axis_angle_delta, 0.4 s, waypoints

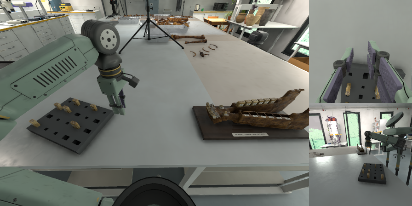R 558 128 132, 0 0 -100, -97 22 0, 26. Base. Head -1 43. Camera 239 -1 451, 73 -1 -68, -1 -100 0

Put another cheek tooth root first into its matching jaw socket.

position: -1.3 15.6 -1.8; rotation: 0.04 0.02 -1.00 6.2
